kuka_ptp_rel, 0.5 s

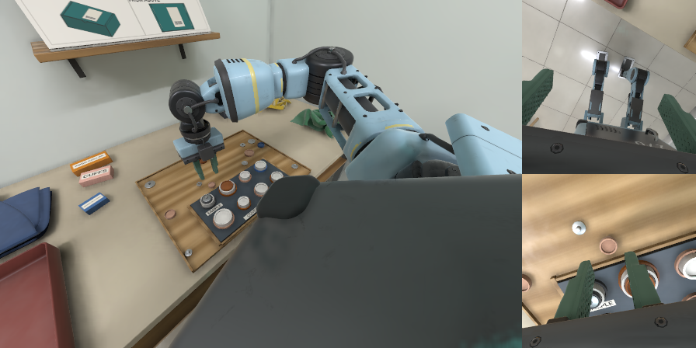R joints 138 58 -107 108 -83 84 -109, 500 -306 73, 0 1 -100, -38 -93 -1, 33. L joints 157 34 -78 114 130 -104 88, 345 123 320, 0 0 -100, 0 -100 0, 110. Torso joints 332. Base. Head -60 45. Camera 180 -70 435, 36 -61 -71, -86 -51 0

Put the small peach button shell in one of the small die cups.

R: PTP_REL {A1 -0.85, A2 -0.42, A3 -0.06, A4 -0.71, A5 -0.31, A6 -0.47, A7 -2.89}
